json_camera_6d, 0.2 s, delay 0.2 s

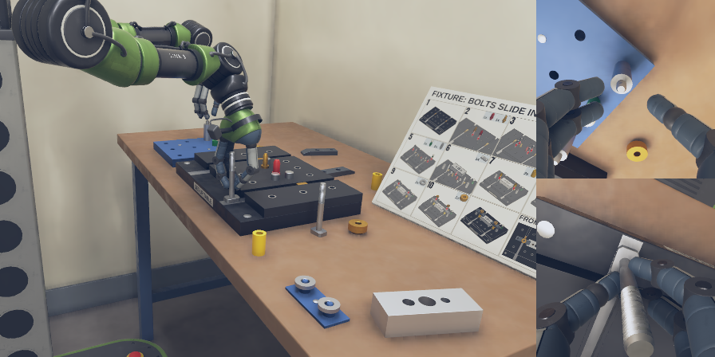R -69 6 997, -13 94 32, -81 -29 50, 0, tips 0 -9 145, 12 11 147, -12 1 143. L -180 -202 1465, -5 94 33, 47 -27 84, 36, tips 0 27 146, 12 -26 147, -12 -26 147. Base. Camera 413, 5 -94 -33
{"right": {"position": [-0.069, 0.006, 0.997], "rotation": [-0.565, 0.198, -0.801, -0.815, -0.286, 0.505], "gripper": 0.000, "thumb": [0.000, -0.009, 0.145], "index": [0.012, 0.011, 0.147], "middle": [-0.012, 0.001, 0.143]}, "left": {"position": [-0.180, -0.202, 1.465], "rotation": [-0.882, -0.196, 0.428, 0.468, -0.269, 0.842], "gripper": 0.036, "thumb": [0.000, 0.027, 0.146], "index": [0.012, -0.026, 0.147], "middle": [-0.012, -0.026, 0.147]}, "base": [0.000, 0.000, 0.000]}

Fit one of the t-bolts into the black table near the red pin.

{"right": {"position": [-0.058, 0.008, 1.004], "rotation": [-0.574, 0.206, -0.793, -0.811, -0.275, 0.516], "gripper": 0.001, "thumb": [0.000, 0.000, 0.141], "index": [0.012, -0.005, 0.140], "middle": [-0.012, -0.001, 0.142]}, "left": {"position": [-0.180, -0.202, 1.465], "rotation": [-0.882, -0.195, 0.428, 0.468, -0.269, 0.842], "gripper": 0.036, "thumb": [0.000, 0.027, 0.146], "index": [0.012, -0.025, 0.147], "middle": [-0.012, -0.026, 0.147]}, "base": [0.000, 0.000, 0.000]}
